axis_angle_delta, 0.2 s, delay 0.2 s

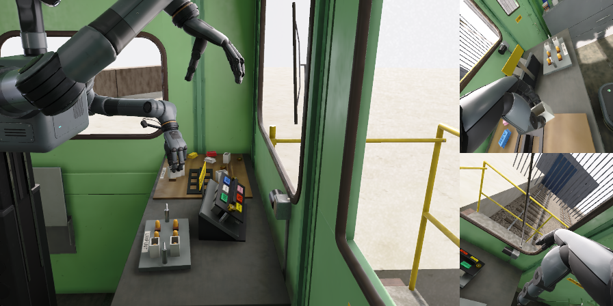R 562 -151 519, 0 0 -100, 100 0 0, 96, tips 17 -13 122, 29 106 123, 6 107 125, -18 107 121. L 368 280 124, -1 0 -100, -59 81 1, 21, tips 17 -27 124, 25 -64 125, 6 -64 125, -13 -41 58. Base. Camera 655 -1095 639, -5 95 -31, 100 6 1

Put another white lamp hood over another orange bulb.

right position: 0.0 0.0 0.0
left position: 2.8 -5.5 3.2; rotation: 0.00 -0.02 1.00 11.4; gripper: 0.6; thumb: 0.2 -1.6 -0.5; index: -0.1 0.9 -0.2; middle: 0.0 0.7 -0.3; ring: 0.0 -0.1 -0.1
base: 0.0 0.0 0.0
